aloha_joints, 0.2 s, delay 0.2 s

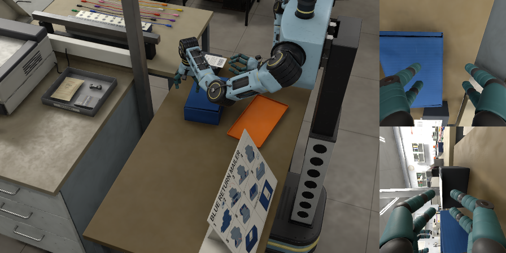R joints 37 51 -124 93 -64 -91 -34, 382 -291 76, 100 -3 -9, -9 0 -100, 25, tips 19 -20 131, 19 21 131, -19 20 131, -19 -21 131. L joints 48 2 -56 69 37 -96 -126, 508 2 149, 6 0 -100, 99 8 6, 75, tips 19 46 131, 19 -45 131, -19 -45 131, -19 46 131. Torso joints 835. Base. Camera -50 1432 1491, 25 -64 -72, -94 -33 -4
[0.835, 0.040, -0.973, 1.210, 0.639, -1.668, -2.192, 0.67, 0.019, 0.046, 0.131, 0.019, -0.045, 0.131, -0.019, -0.045, 0.131, -0.019, 0.046, 0.131, 0.649, 0.889, -2.163, 1.622, -1.113, -1.590, -0.594, 0.22, 0.019, -0.020, 0.131, 0.019, 0.021, 0.131, -0.019, 0.020, 0.131, -0.019, -0.021, 0.131, 0.835, 0.000, 0.000, 0.000]

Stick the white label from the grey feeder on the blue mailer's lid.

[0.834, 0.040, -0.974, 1.210, 0.639, -1.667, -2.192, 0.68, 0.019, 0.046, 0.131, 0.019, -0.046, 0.131, -0.019, -0.046, 0.131, -0.019, 0.046, 0.131, 0.683, 0.868, -2.123, 1.577, -1.074, -1.519, -0.587, 0.22, 0.019, -0.021, 0.131, 0.019, 0.020, 0.131, -0.019, 0.021, 0.131, -0.019, -0.020, 0.131, 0.835, 0.000, 0.000, 0.000]
